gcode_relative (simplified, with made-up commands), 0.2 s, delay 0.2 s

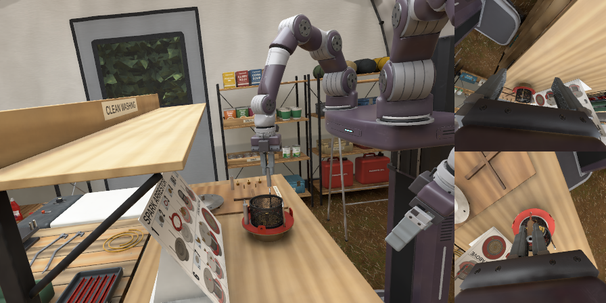R 401 11 977, -1 0 -100, -93 37 1, 14. L 212 437 968, 24 -43 -87, 86 50 -1, 94. Base. Camera 554 886 1271, -2 -97 -23, -99 5 -10

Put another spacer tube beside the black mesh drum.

T1 G91 G1 X0.8 Y1.0 Z-4.8 A0.0 B0.0 C0.0 S0.1
